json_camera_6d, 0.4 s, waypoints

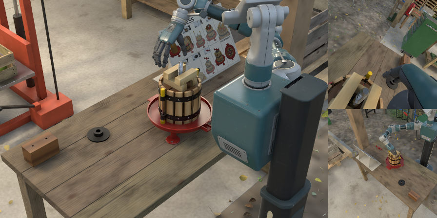R 37 -191 1874, 8 86 50, -71 40 -58, 96, tips 15 -16 121, 21 106 124, 4 109 123, -12 110 120, -28 108 100. Base. Camera 1258, 0 -80 -59
{"arm": {"position": [0.037, -0.191, 1.874], "rotation": [0.702, 0.305, -0.643, -0.707, 0.403, -0.581], "gripper": 0.096, "thumb": [0.015, -0.016, 0.121], "index": [0.021, 0.106, 0.124], "middle": [0.004, 0.109, 0.123], "ring": [-0.012, 0.110, 0.120], "little": [-0.028, 0.108, 0.100]}, "base": [0.000, 0.000, 0.000]}

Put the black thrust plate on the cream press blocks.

{"arm": {"position": [0.033, -0.205, 1.868], "rotation": [0.696, 0.308, -0.648, -0.713, 0.400, -0.576], "gripper": 0.096, "thumb": [0.015, -0.015, 0.121], "index": [0.021, 0.110, 0.122], "middle": [0.004, 0.109, 0.124], "ring": [-0.012, 0.110, 0.121], "little": [-0.028, 0.108, 0.100]}, "base": [0.000, 0.000, 0.000]}
